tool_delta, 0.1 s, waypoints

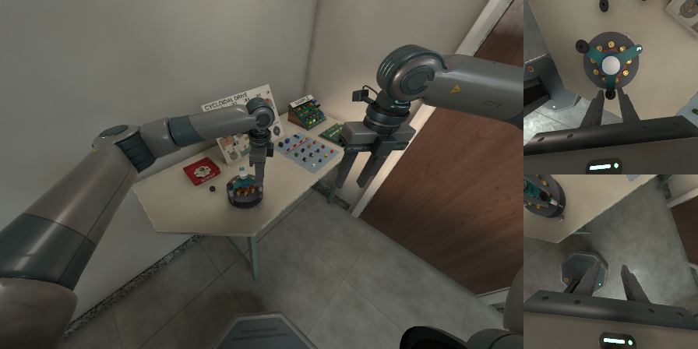R 236 342 318, 0 100 0, 100 0 6, 50. L -7 476 458, 0 100 0, 12 0 99, 32. Base. Camera 1350, 0 70 71, 100 0 0

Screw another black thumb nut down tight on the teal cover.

R500500500500500500500 L500500500500500524468 B499500500
